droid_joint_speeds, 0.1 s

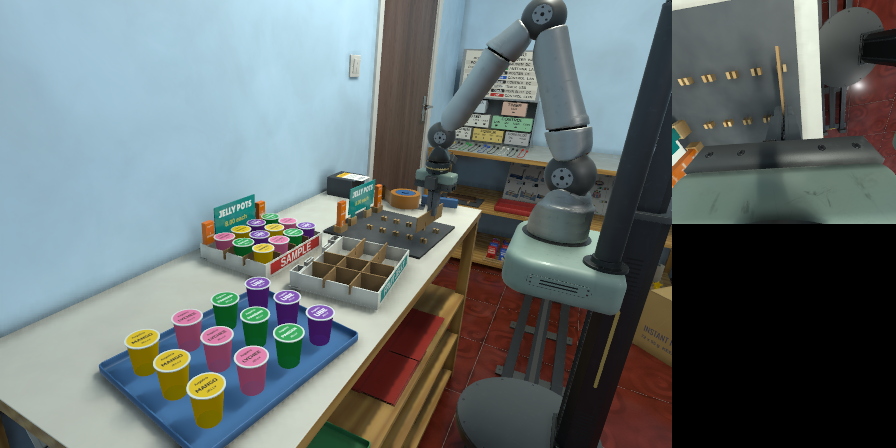R joints 17 15 18 137 -10 28 -74, 375 -6 854, 0 0 -100, -99 12 0, 2. Torso joints 468. Base. Camera 57 1209 1262, 44 -83 -35, -88 -48 4

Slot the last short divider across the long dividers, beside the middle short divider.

[-0.84, -0.02, -0.14, -0.34, 0.12, 0.33, 2.05, 1.00, 0.000, 0.000, 0.000, 0.00]
